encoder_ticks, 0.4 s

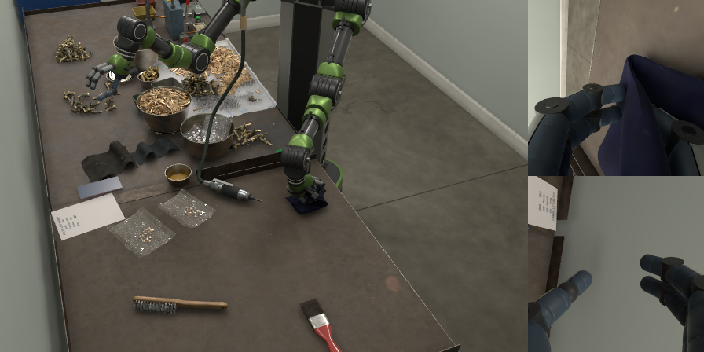R joints 14 52 83 0 -108 0, 827 -408 354, 89 -22 -39, 38 -9 92, 45, tips 0 -32 145, 12 31 146, -12 31 146. L joints 3 53 34 -5 -93 143, 651 324 38, -60 41 -68, 57 -37 -73, 0, tips 0 16 147, 12 0 140, -12 0 141. Torso joints 511. Camera 2031 684 1286, -71 -29 -64, -40 92 2
2208,2642,2993,2047,818,2046,45,0,-32,145,12,31,146,-12,31,146,2085,2652,2439,1995,995,3674,0,0,16,147,12,0,140,-12,0,141,511

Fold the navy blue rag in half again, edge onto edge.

2208,2642,2992,2047,818,2046,46,0,-32,145,12,31,147,-12,31,147,2059,2582,2565,1918,992,3701,0,0,10,146,12,3,139,-12,2,139,511
